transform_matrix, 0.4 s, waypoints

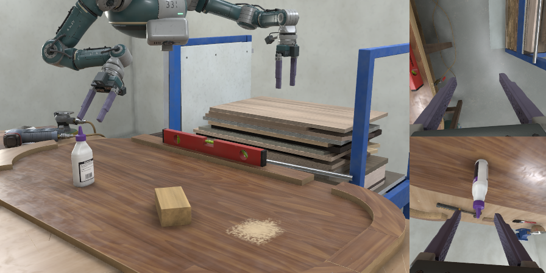R 154 -364 211, 18 -68 -71, 97 25 1, 62. L 397 295 256, 0 0 -100, 0 100 0, 80. Camera 1313 -1159 500, -65 72 -25, 75 67 0
right matrix: -0.176 0.967 0.184 0.154 0.689 0.254 -0.679 -0.364 -0.703 0.007 -0.711 0.211; gripper: 0.062
left matrix: -1.000 0.000 0.000 0.397 0.000 1.000 0.000 0.295 0.000 0.000 -1.000 0.256; gripper: 0.080

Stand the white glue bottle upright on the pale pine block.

right matrix: -0.182 0.967 0.178 0.161 0.686 0.255 -0.682 -0.384 -0.705 -0.002 -0.710 0.189
left matrix: -1.000 0.000 0.000 0.397 0.000 1.000 0.000 0.295 0.000 0.000 -1.000 0.257
